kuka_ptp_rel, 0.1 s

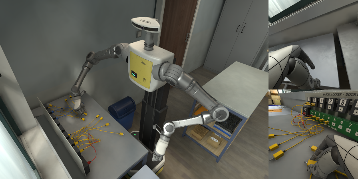R joints 15 64 -52 86 125 -38 -48, 422 -374 16, -30 40 -86, 80 60 0, 3, tips 16 36 134, 17 63 135, 7 47 72, -11 43 64. L joints -34 53 -30 132 -18 -57 92, 301 369 117, 9 -15 -98, -86 -50 0, 18, tips 15 -27 135, 16 -75 136, 7 -47 80, -11 -43 72. Torso joints 915. Base. Camera 845 701 1146, -55 -57 -61, -74 67 4

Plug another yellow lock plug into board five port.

R: PTP_REL {A1 0.01, A2 1.12, A3 -0.03, A4 1.62, A5 -0.12, A6 0.42, A7 1.01}
R: GRIP(0.0)
R: SET_middle({middle_x 0.0, middle_y 0.1, middle_z -0.9})
L: PTP_REL {A1 -0.05, A2 0.00, A3 0.02, A4 0.01, A5 -0.03, A6 0.04, A7 0.02}
L: GRIP(17.8)
